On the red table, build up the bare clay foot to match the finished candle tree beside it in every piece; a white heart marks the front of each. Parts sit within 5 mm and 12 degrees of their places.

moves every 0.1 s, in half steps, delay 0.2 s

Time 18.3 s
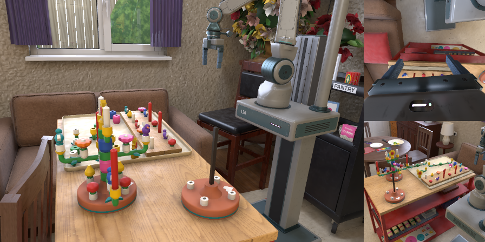C519 R535545601500600500550500413110e611447578

hold
B505500497
B516500489
B532499479
B546499469
B555498464
B557498463
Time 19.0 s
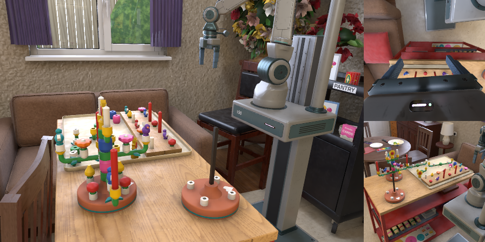C519 R528545600500600500546500411110e605447575

R500500502 B554498464
B547499471
B534499479
B518500489
R506498501
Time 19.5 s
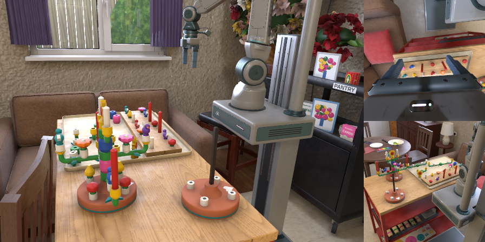C519 R506545599501600500535500406110e579447565

hold
hold
hold
hold
hold
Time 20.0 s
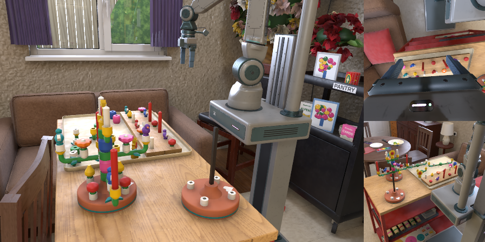C519 R505545599500600500534500406110e576447563

R500486498
R499474488500500498500
R496482457503500494500
R490504425505498490500
R487528400505498488500
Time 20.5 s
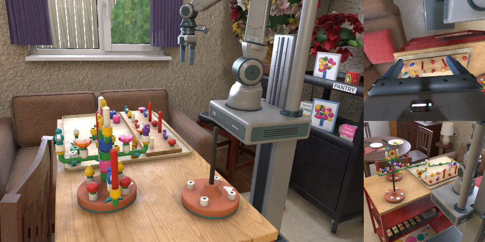C519 R505542597501600500534500406110e577447563

R485544390503498486500
R486556388503498486500
R486562388503498488460
R485564392503498490460
R485566394503498490461
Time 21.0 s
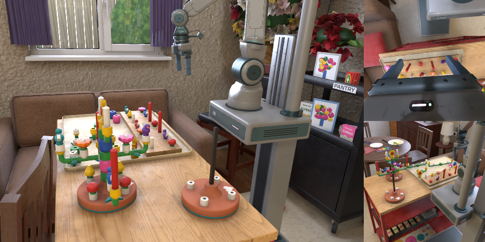C519 R501552570513599505536500407109e570446561

R485570394503498488500
R485574396503498488500
R487576398503498490500
R486578402503500492500
R486582404503500492500
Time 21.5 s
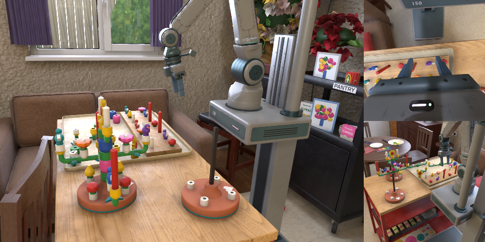C519 R497571542523597509537500407056e548449550

R486588410503498490500
R487590421501498492500
R490588435501500494500
R493570459
R496550482
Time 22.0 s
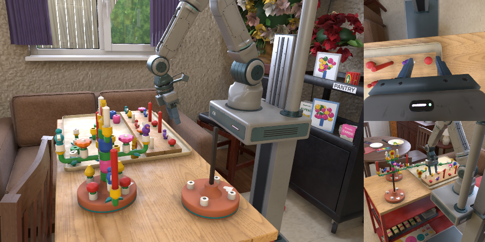C519 R494593519531594513538500408056e524462532

R498524496
hold
R498500500500500500500
hold
hold
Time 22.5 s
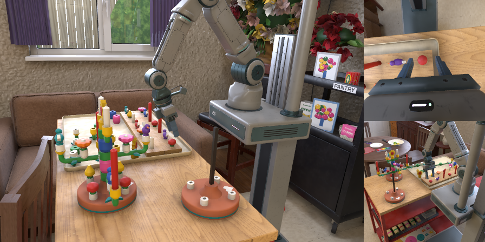C519 R494602515531594513538500408056e516470526

R497514506500498500500
R495530510
R495546510
R497552506
R500544502
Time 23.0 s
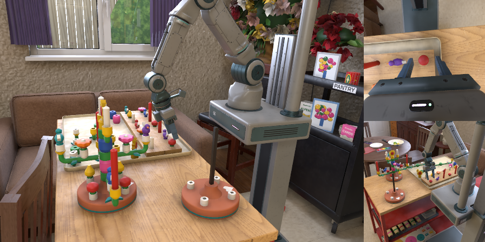C519 R493607516532594513539500408056e514472525

R500528500
R500512500
R500504500
hold
R500500500500500500460
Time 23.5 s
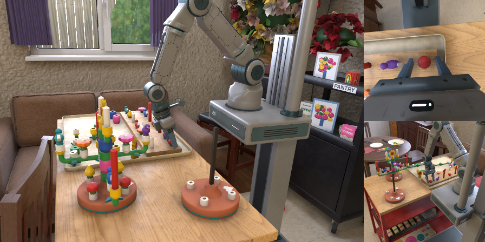C519 R493615517532594514539500408056e508478522

R500500500500500500460
R500500500500500500460
R500500500500500500490
R500500500500500500490
R500500500500500500490
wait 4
R500486500
R500470500
R502448500
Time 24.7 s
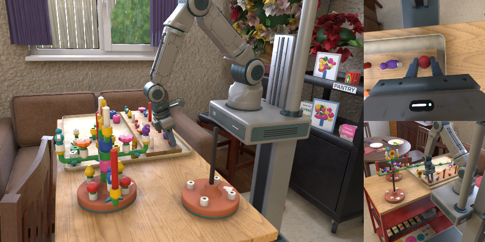C519 R493615517532594514539500408030e508478522

R502432496
R506424472
R513426443
R522436412
R526450390
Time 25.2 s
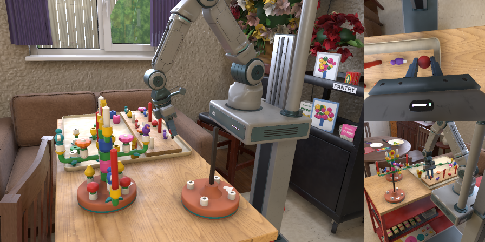C519 R493601514531594513539500408030e517469526

R527462378500498500500
R529472376
R529480374
R529486374e515526443
R529490372e513532439
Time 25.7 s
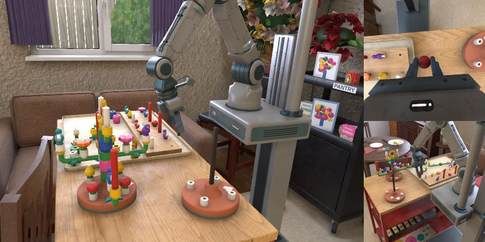C519 R500588486531594514540501408030e526467517

R529494372e509538437
R529500372
R527508374
R527516374
R527522376
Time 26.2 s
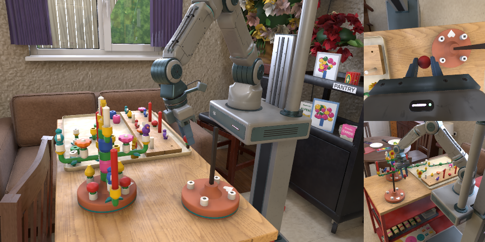C519 R507586452531594514540501408030e529476501

R526536384
R521550399
R512550435
R505542470498500500500
R501522494
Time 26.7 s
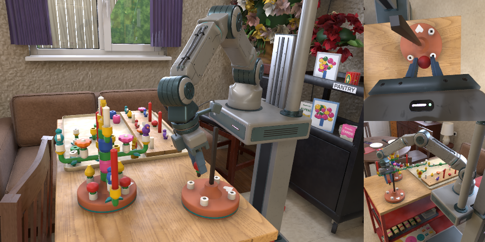C519 R514594420531594515540501408030e531497483

R500508500
hold
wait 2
R500502500
R502504500
R506506501
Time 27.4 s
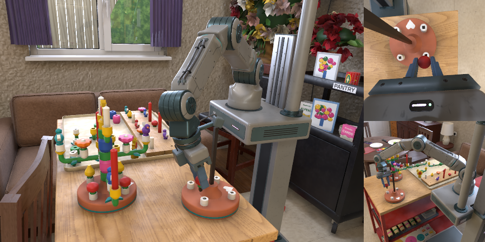C519 R515600417531594514540500408030e530503480

R508508501
R508508501
R506508501
R506508503
R506510503500498498500
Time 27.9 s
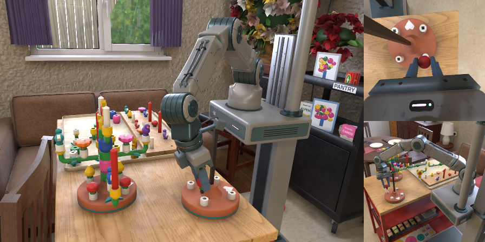C519 R516602416531594514540500408030e531504479

R506508501
R504508500500500500500
R504510500
R502512500
R500510500
